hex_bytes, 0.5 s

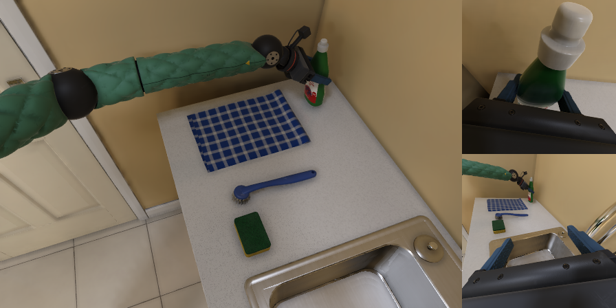R 210 507 -44, 18 28 94, 92 -39 -6, 110. L 264 634 724, 85 50 16, 19 0 -98, 66. Camera 758, -1 83 56, 100 2 0

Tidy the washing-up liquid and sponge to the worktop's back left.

7FE8027FC8008008000007867E184580080080075E
